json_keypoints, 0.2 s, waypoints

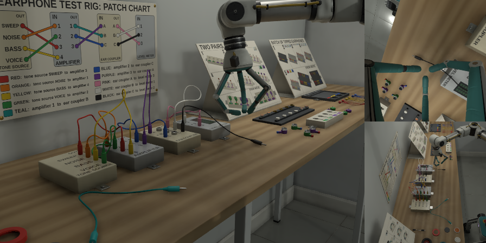R 573 -374 63, -19 0 -98, 98 -5 -19, 21, tips 0 -18 168, 14 9 167, -14 8 167. Base. Camera 66 516 318, 62 -75 -25, -77 -64 0
{"arm": {"points": [596.1, -373.8, 180.4, 552.9, -373.2, 66.6, 592.8, -375.3, 58.8], "thumb": [0.0, -17.5, 167.6], "index": [14.0, 8.5, 167.2], "middle": [-14.1, 8.4, 166.9]}, "base": [0.0, 0.0, 0.000]}

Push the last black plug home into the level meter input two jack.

{"arm": {"points": [577.9, -392.0, 158.0, 530.2, -394.2, 45.9, 571.4, -392.3, 36.3], "thumb": [0.0, -18.0, 167.9], "index": [14.9, 9.2, 167.6], "middle": [-14.9, 9.0, 167.3]}, "base": [0.0, -0.4, 0.000]}
